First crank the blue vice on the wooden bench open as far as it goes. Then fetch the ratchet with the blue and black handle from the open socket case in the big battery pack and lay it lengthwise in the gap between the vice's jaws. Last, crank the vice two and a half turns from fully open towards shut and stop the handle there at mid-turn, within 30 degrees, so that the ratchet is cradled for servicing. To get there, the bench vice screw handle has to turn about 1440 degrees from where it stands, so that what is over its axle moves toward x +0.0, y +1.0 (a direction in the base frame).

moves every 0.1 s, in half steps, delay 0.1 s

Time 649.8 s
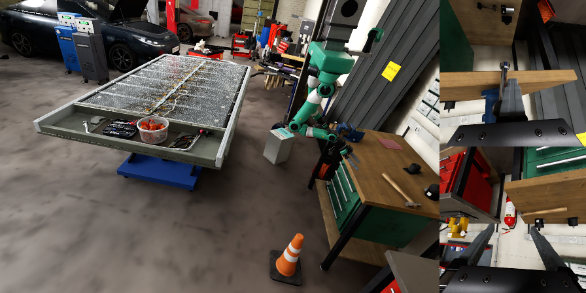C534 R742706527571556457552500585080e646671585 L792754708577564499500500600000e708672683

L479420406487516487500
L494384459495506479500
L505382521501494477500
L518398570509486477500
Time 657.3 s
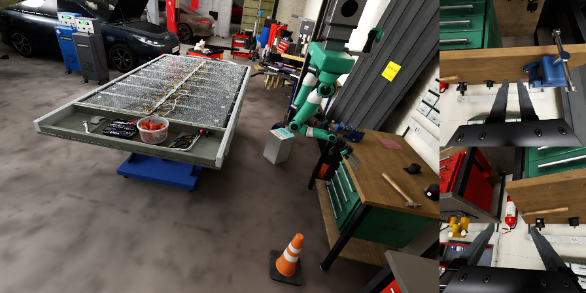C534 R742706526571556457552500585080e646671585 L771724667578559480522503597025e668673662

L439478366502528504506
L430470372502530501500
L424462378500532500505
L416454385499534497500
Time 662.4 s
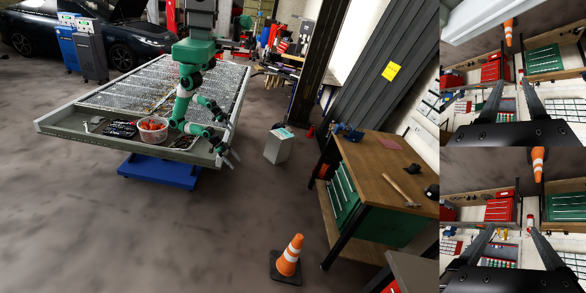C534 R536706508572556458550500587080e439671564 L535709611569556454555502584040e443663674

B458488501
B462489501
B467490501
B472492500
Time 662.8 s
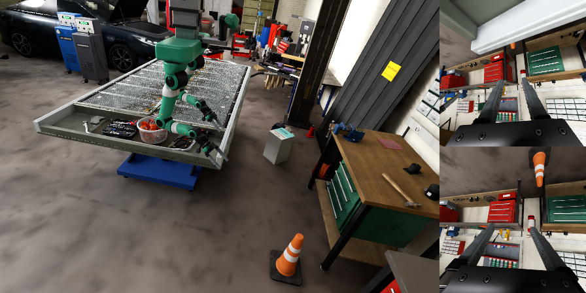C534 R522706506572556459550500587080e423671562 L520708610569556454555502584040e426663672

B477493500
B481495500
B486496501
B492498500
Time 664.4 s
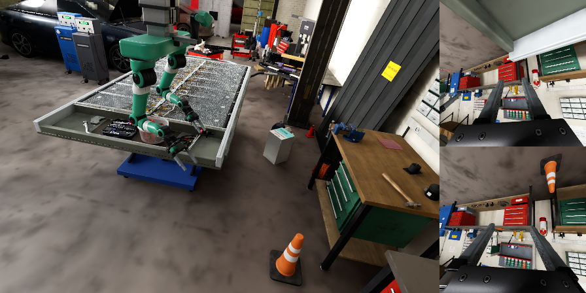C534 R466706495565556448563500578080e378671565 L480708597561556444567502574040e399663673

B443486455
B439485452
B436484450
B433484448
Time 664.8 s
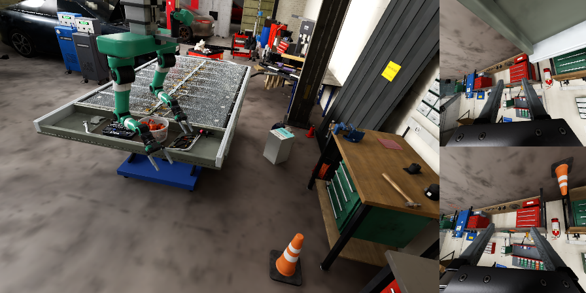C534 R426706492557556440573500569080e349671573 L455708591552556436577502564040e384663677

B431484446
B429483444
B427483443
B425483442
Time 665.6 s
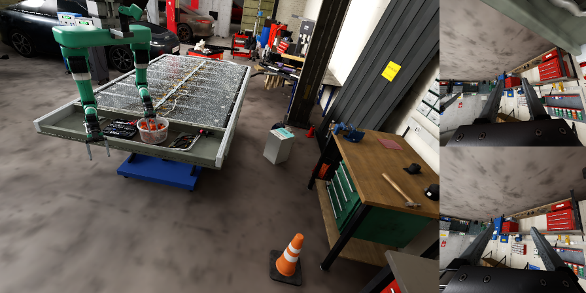C534 R337706505536556425590500543080e284671609 L394709591530556423593502538040e352663696

B424483441
B425483442
B427483443
B430483444
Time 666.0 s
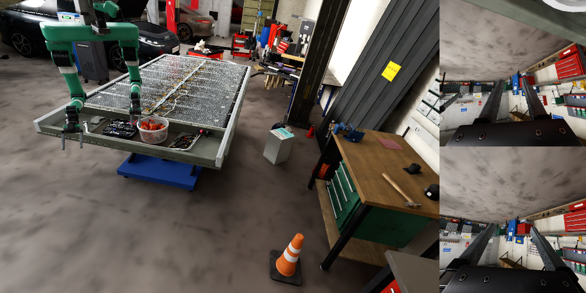C534 R290706524523556420596500527080e257671635 L362709599517556419598502522040e338663709

B432484446
B434484449
B437485451
B441486454
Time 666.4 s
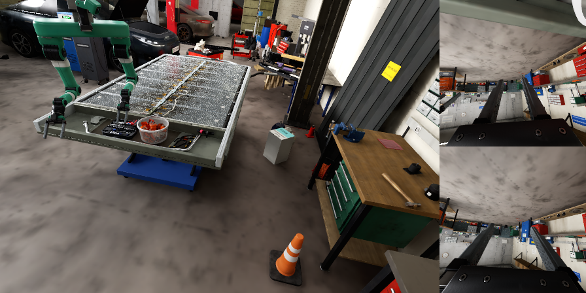C534 R252706547510556418599500512080e236671662 L334709611504556418600502506040e327663723

B445487456
B449487460
B453488463
B457489467
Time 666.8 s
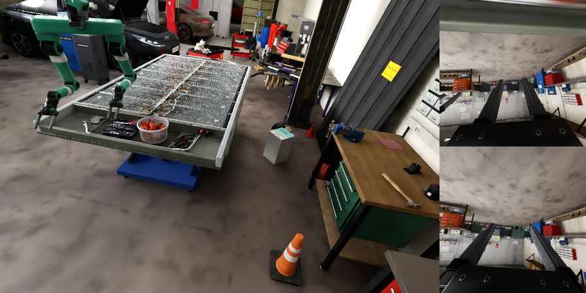C534 R222706573499556417600500499080e223671685 L311709624493556418600502493040e321663735

B462490470
B467491474
B472493478
B478494482
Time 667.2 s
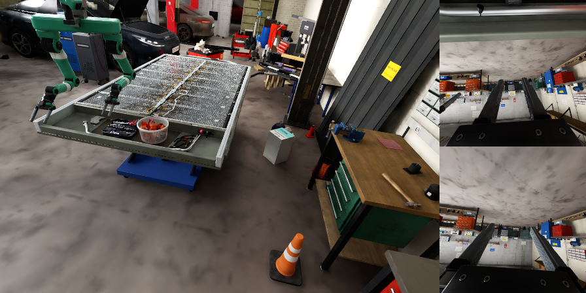C534 R207706588493556417600500491080e216671701 L300709633487556418599502486040e317663743

B483495486
B489497491
B494498496
hold
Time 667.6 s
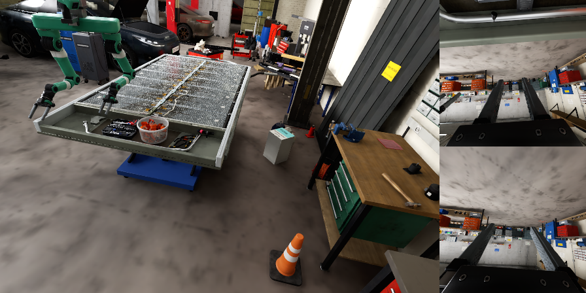C534 R200706596490556418599500488080e214671707 L295709637484556419598502482040e316663746

hold
hold
hold
hold
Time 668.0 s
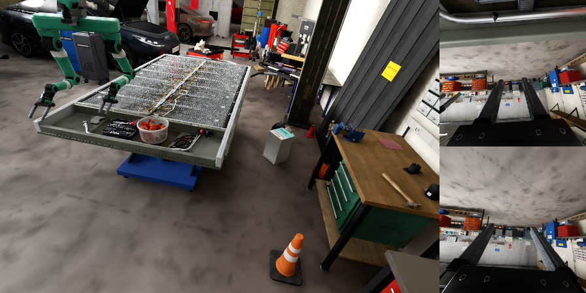C534 R200706595490556418599500488080e214671707 L295708637484556419598502482040e316663746

L502524511503500499500
L505548525507502497500
L509578540509502497500
L511592551512504496500
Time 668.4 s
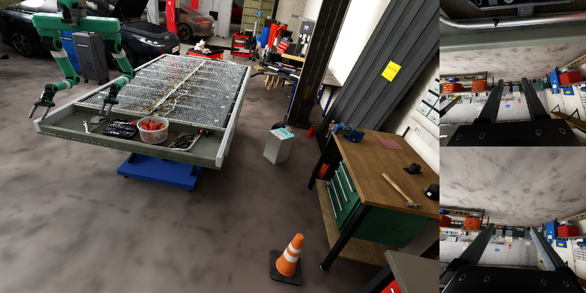C534 R200706595490556418599500488080e214671707 L296717641484559421598501481040e316662747

L512602554513504495500e469496510
L512602554515504496500e461500505
L512590547512502496500e457502500
L509572537509502497500e455504496
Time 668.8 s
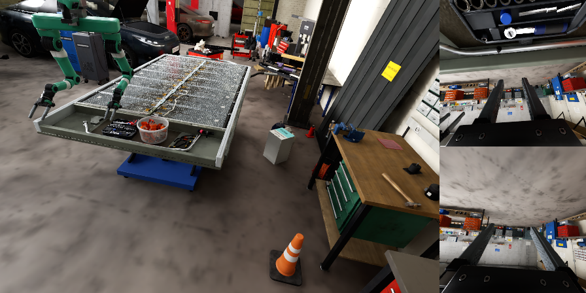C534 R200706595490556418599500488080e214671707 L298733650484565426598500480040e310662748

L506544523e465502495
hold
hold
hold
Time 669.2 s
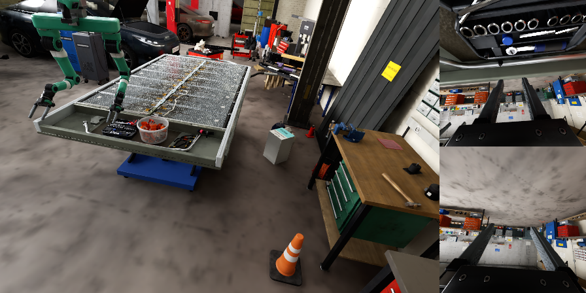C534 R200706595490556418599500488080e214671707 L298737652484566427598500479040e306662748

hold
L500524500503500499500
L501548498506500499500
L501568498506500499500
L501574496506500499500
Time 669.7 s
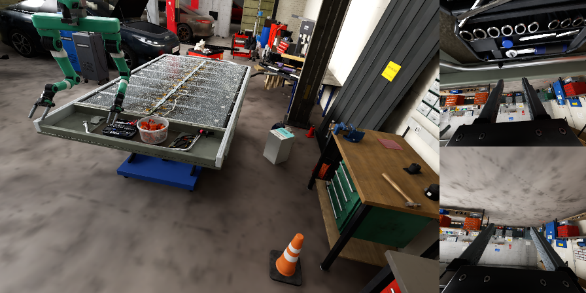C534 R200706595490556418599500488080e214671707 L298741652485568428598500479040e307664745

L502574497506500499500
L502566497508500498500
L503546499
hold
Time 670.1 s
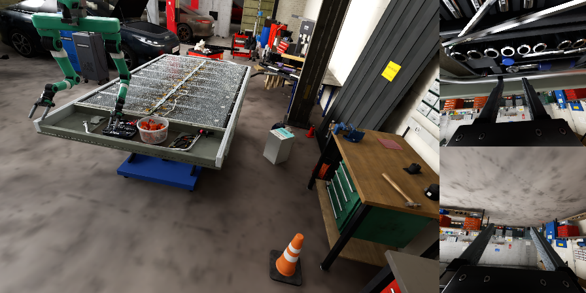C534 R200706595490556418599500488080e214671707 L298754651485570431598500479040e308668738

hold
hold
hold
hold
L500504500
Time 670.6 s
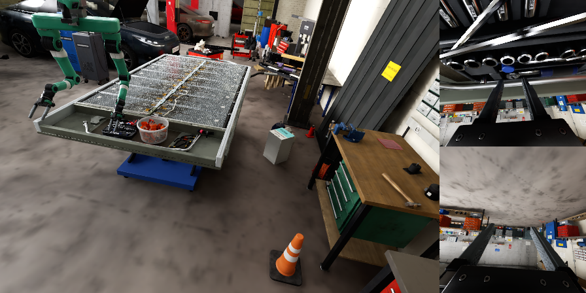C534 R200706595490556418599500488080e214671707 L298755651485571431598500479040e308668737

L500510500
L500514500
L500514500
L501510498
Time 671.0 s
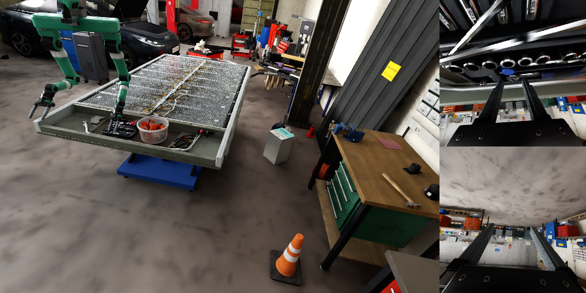C534 R200706595490556418599500488080e214671707 L298757651485571431598500479040e308669736

L501508498
L500500500
hold
hold
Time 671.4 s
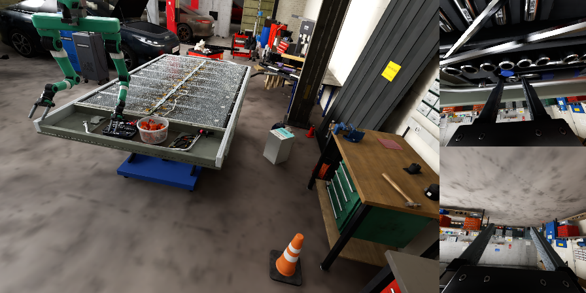C534 R200706595490556418599500488080e214671707 L298757651485571431598500479040e308669736

hold
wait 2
L499500497500500500460
hold
hold
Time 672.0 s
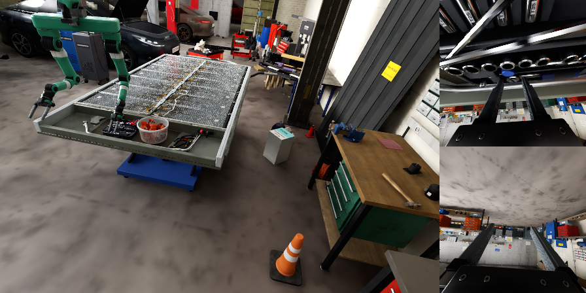C534 R200706595490556418599500488080e214671707 L298757651485571431598500479031e308669736

L500500500
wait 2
L500496500
L500490500
L500478500
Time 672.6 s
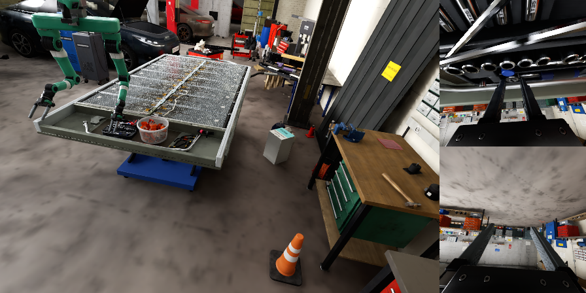C534 R200706595490556418599500488080e214671707 L298757651485571431598500479031e308669736

L500464500
L500454500
L502446501
L503450499
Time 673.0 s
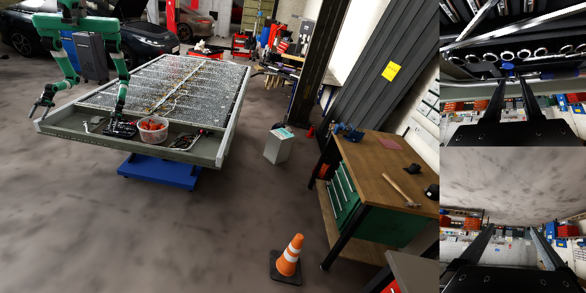C534 R200706595490556418599500488080e214671707 L298751651485571431598500479031e307667740

L502464501
hold
hold
hold
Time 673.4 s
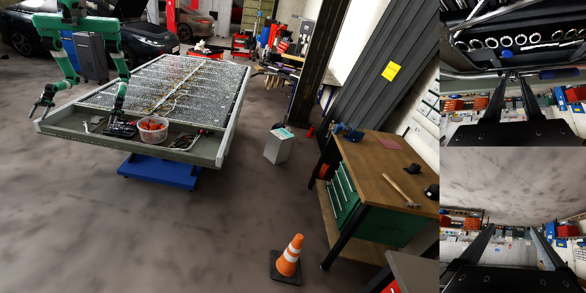C534 R200706595490556418599500488080e214671707 L298746651485571431598500479031e307665743

L501500498
hold
hold
L501466491493498500500
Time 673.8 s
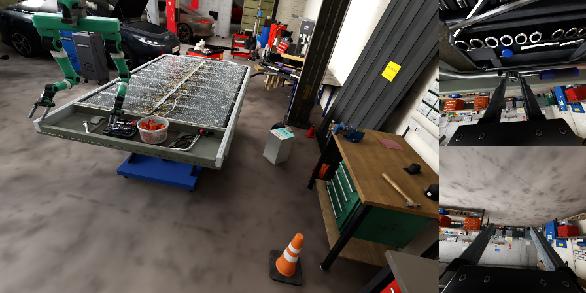C534 R200706595490556418599500488080e214671707 L298746651485571431598500479031e307665743

L505428482487496501500
L506388473482494502500
L509370465479492503500
L518362459479490503500
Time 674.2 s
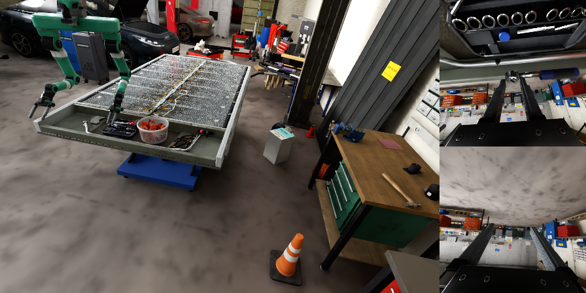C534 R200706595490556418599500488080e214671707 L299731647486565425598500482031e307662747

L532366454479486503500
L557390452482482502500
L578418449483480500500
L604444447487476498500
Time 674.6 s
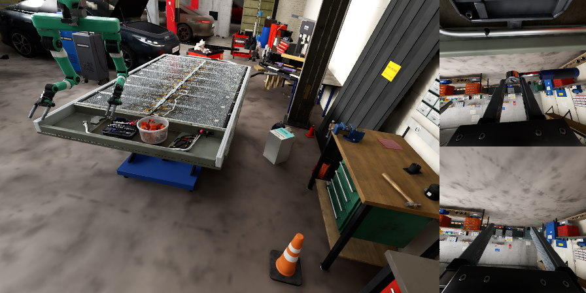C534 R200706596490556418599500488080e214671707 L307712640493557418600500491031e294661747

L622464445489474498500
L636480445494470498500
L644490445496470499500
L644492445497468498500
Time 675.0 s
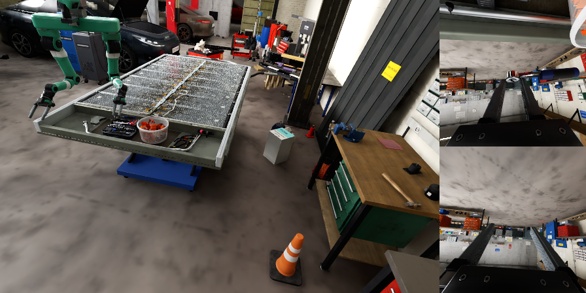C534 R200706595490556418599500488080e214671707 L331707629507553415600500508031e287668730

L645492447497468498500
L643490447497468498500
L643490447495468497500
L630490451497470498500
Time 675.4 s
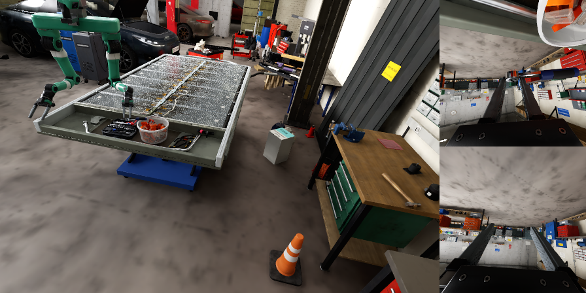C534 R200706595490556418599500488080e214671707 L351706621520551416597500524031e296674716

L613492458497474498500
L581494470498480499500
hold
L516498494
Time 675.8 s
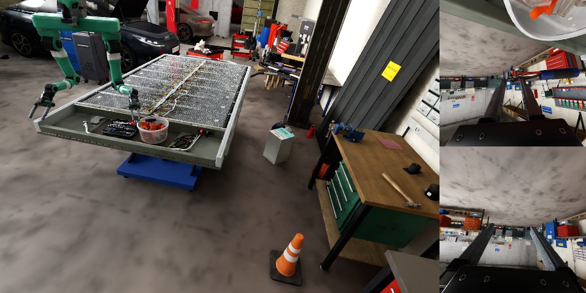C534 R200706595490556418599500488080e214671707 L367705615531550419594500535031e304676707

hold
hold
hold
B501501500
B503504500
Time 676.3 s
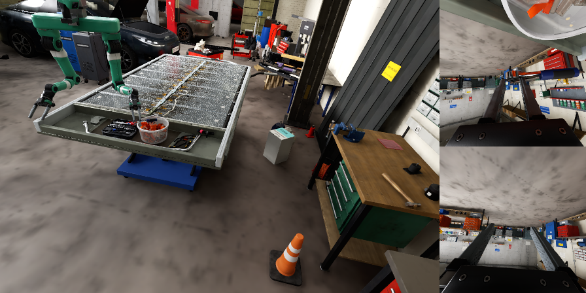C534 R200706595490556418599500488080e214671707 L367705615531550419593500536031e304676707

L501500498 B506508500
B510512500
B513517500
B516521500
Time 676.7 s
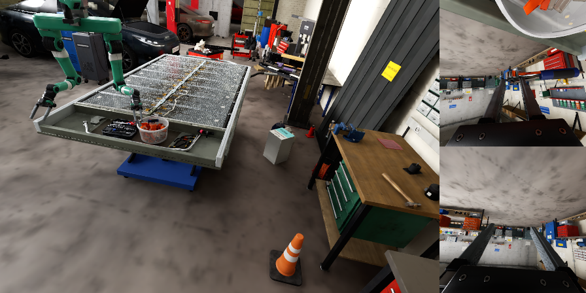C534 R205706593490556418599500488080e219671704 L372705612531550419593500536031e310676705

B519525499
B522528499
B525532499
B527535500
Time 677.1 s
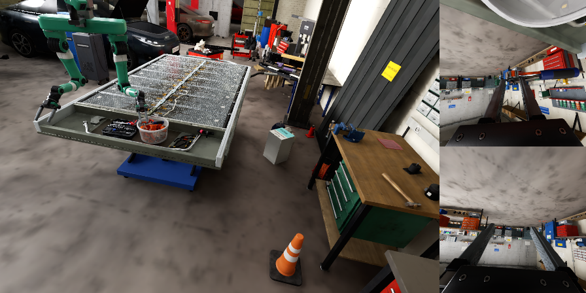C534 R218706587490556418599500488080e232671698 L385705606531550419593500536031e323676699

B530539500
B533542499
B535545499
B537548499
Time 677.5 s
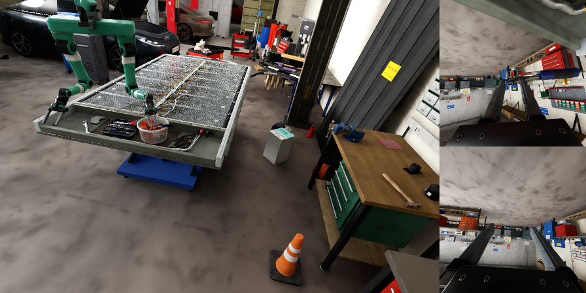C534 R238706578490556418599500487080e252671689 L405705597531550419593500536031e342676690

B539550500
B541553499
B543555499
B544557499
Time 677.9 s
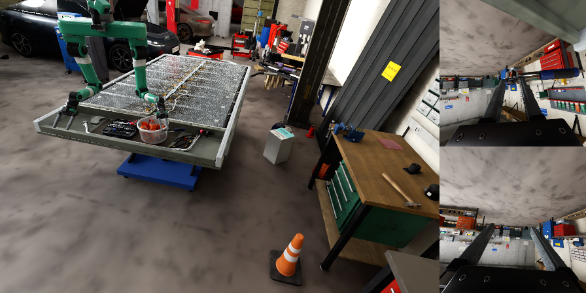C534 R262706567489556418599500487080e277671678 L429705585531550419593500535031e367676678

B545558499
B546559499
B547561499
B548562499
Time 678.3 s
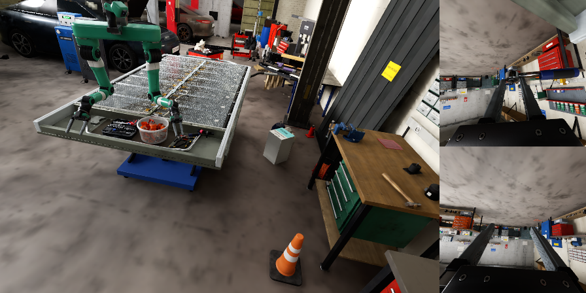C534 R290706554489556418599500487080e305671665 L457705572531550419594500535031e395676665

B549562499
B549562499
B548562499
B548562499
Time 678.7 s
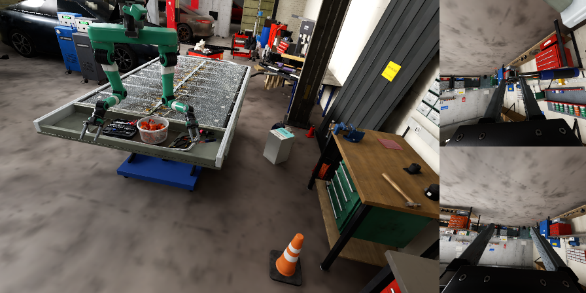C534 R320706540489556418599500487080e334671651 L487705557530550419594500535031e425676650

B547561499
B547560499
B546559500
B545558500
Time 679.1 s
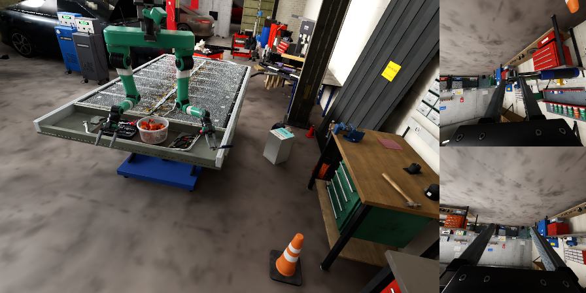C534 R348706526489556418599500486080e363671637 L515705543530550419594500535031e454676637

B543556499
B542554499
B540551499
B538549499
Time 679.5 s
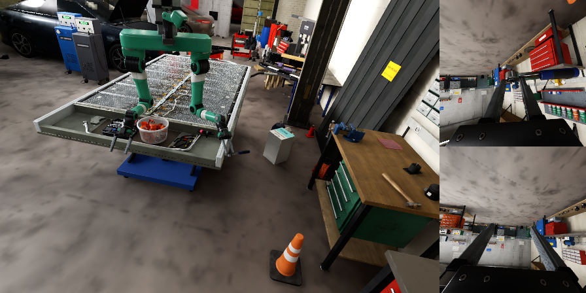C534 R374706514489556418599500486080e389671625 L541705531530550419594500535031e479676624

B536546499
B534544499
B532541500
B529537500
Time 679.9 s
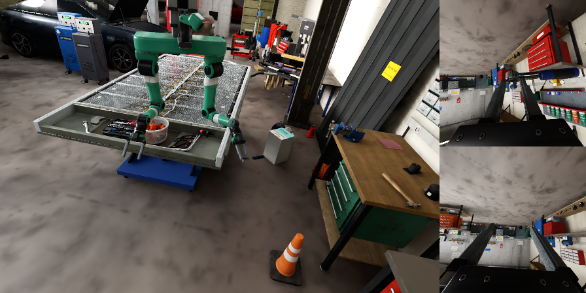C534 R395706504488556418599500486080e410671615 L562705521530550419594500534031e501676614

B526533500
B523530499
B520527499
B518523499
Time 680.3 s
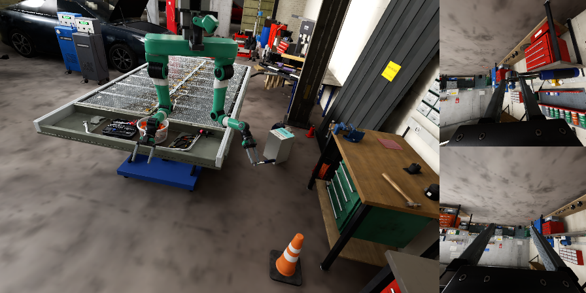C534 R409706497488556418599500486080e425671608 L576705513530550418594500534031e515676607

B515518500
B511514500
B508510500
B505506500
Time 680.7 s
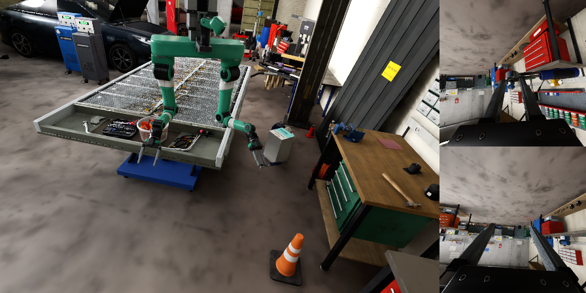C534 R417706493488556418599500486080e432671605 L584705510530550418594500534031e522676603

hold
B502503503
B505507506
B509512511
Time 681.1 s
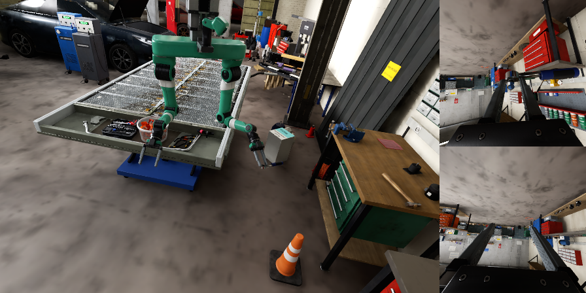C534 R420706492489556418599500487080e434671603 L587705510531550419594500535031e524676603

B512517515
B515521519
B519526523
B522530527
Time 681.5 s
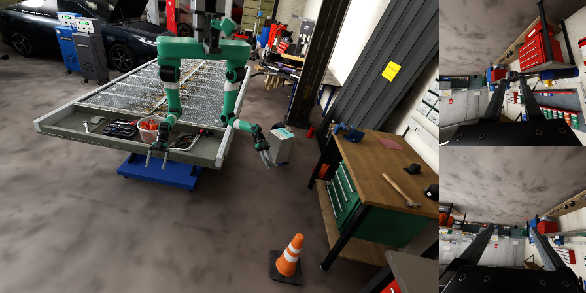C534 R433706485493556417600500492080e442671597 L599705511534550420592500540031e533676601

B525534531
B527537534
B529541537
B532545541
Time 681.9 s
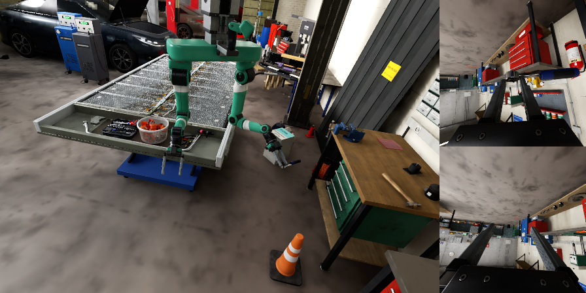C534 R465706473502556417600500503080e459671586 L627705517543550425587500550031e549676599

B534548544
B536551546
B538554548
B539557551
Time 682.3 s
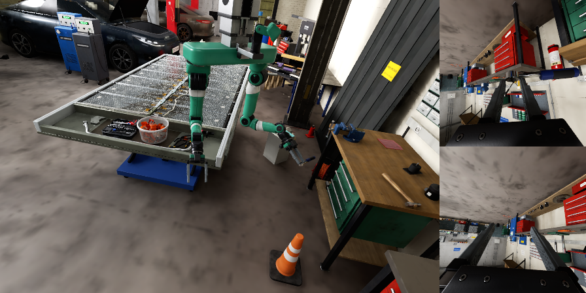C534 R505706462513556418599500516080e483671574 L660705528553550431579500561031e570676599

B541559553
L501498503501500498500 B542560555
B543561556
B543563557
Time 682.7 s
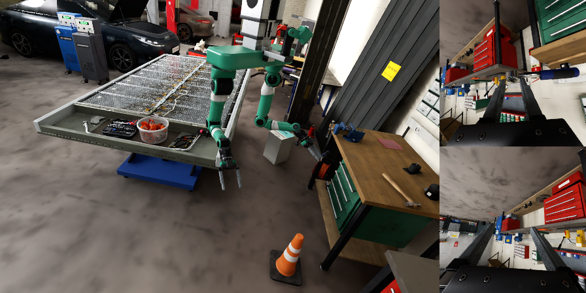C534 R547706457525556421595500530080e514671564 L691705544562550439570500571031e596676602

L500500500 B544564557
B544565558
B544564558
B544564558
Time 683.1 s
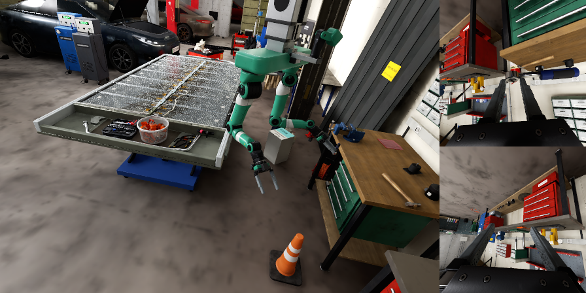C534 R598706459537556426589500545080e547671559 L726705568571550450557500582031e622676610

B544563557
B543563556
B542561555
B541559553
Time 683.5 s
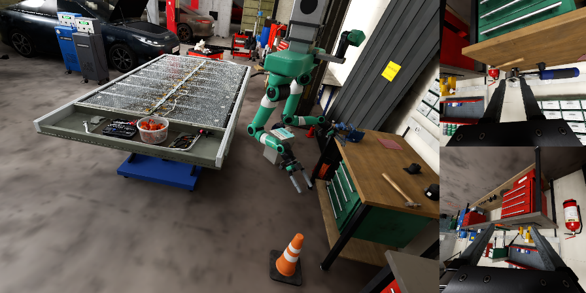C534 R647706469549556433581500559080e581671560 L756705598578550462543500590031e646676622

B540557552
B539555550
B537553547
B535550544
